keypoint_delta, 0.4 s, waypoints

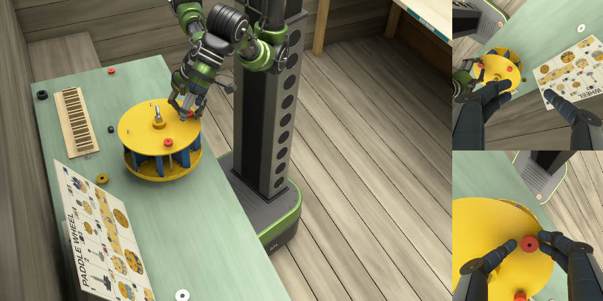R -126 1040 1197, 1 100 -2, 98 -2 -18, 34, tips 0 -26 145, 12 25 146, -12 26 147. L -95 801 940, -32 94 12, -35 0 -94, 51, tips 0 35 145, 12 -34 146, -12 -33 147. Base. Camera 1230, 0 71 70, 100 1 0

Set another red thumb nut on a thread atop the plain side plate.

R497473505495501490509499491t500497501i500503501m500503500 L500500500499500496502500504t500500500i500500500m500499500 B500500500
